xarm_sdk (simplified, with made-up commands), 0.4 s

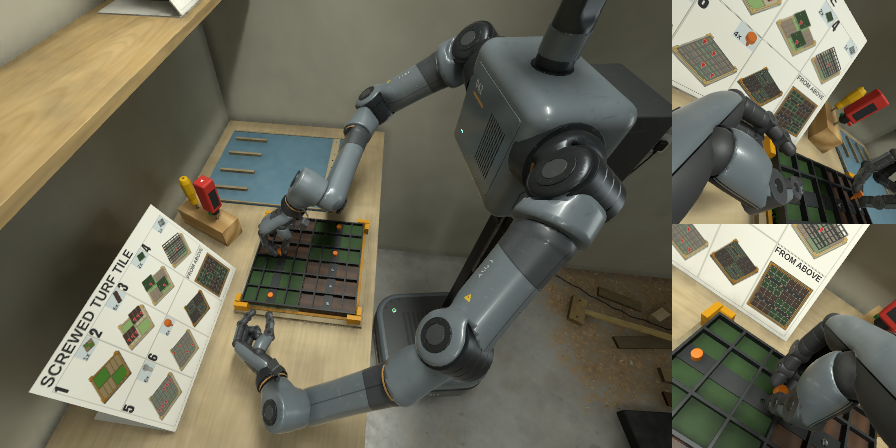R 578 23 970, -7 17 -98, 99 -10 -9, 4, tips 16 35 123, 24 56 124, 6 56 125, -14 43 56. L 611 214 969, -17 -97 -15, -97 14 19, 11, tips 17 -27 123, 25 -65 125, 6 -44 75, -13 -40 67. Base. Camera 448 561 1726, -3 -63 -77, -100 5 0
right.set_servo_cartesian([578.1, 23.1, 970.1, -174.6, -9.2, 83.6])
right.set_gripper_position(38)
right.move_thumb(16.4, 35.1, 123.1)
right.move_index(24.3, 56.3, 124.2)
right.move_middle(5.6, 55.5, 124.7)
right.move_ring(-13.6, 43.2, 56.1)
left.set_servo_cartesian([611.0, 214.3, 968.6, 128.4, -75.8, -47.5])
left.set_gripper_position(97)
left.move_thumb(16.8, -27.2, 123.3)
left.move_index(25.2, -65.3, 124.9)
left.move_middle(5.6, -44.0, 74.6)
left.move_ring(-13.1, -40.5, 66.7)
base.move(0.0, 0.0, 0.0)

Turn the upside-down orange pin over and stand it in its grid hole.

right.set_servo_cartesian([579.8, 27.6, 947.7, -183.6, -0.6, 89.9])
right.set_gripper_position(0)
right.move_thumb(17.1, 49.1, 118.2)
right.move_index(24.3, 50.2, 122.2)
right.move_middle(5.6, 46.7, 119.9)
right.move_ring(-13.4, 43.3, 56.1)
left.set_servo_cartesian([611.0, 214.4, 968.6, 128.4, -75.9, -47.5])
left.move_thumb(16.2, -26.4, 123.1)
left.move_index(25.3, -65.8, 124.8)
left.move_middle(5.6, -44.0, 73.9)
left.move_ring(-13.1, -40.5, 66.8)
